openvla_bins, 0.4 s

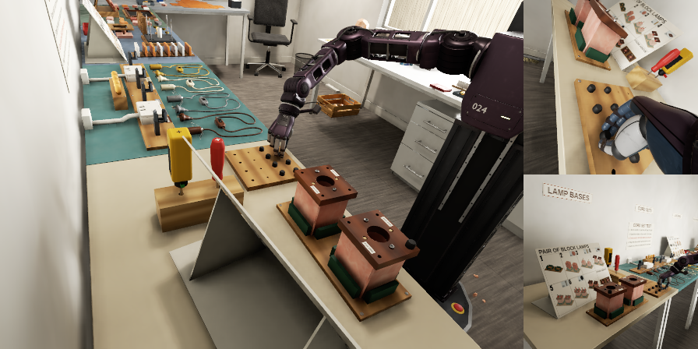R 61 -69 969, -10 81 57, -41 49 -77, 11, tips 13 26 104, 20 49 105, 5 49 105, -8 34 55, -18 32 50. Base. Camera 519, 10 -81 -57

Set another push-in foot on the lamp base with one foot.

130 113 116 128 128 128 0 128 129 128 128 127 127 128 126 127 128 128 126 129 128 126 128 128 128
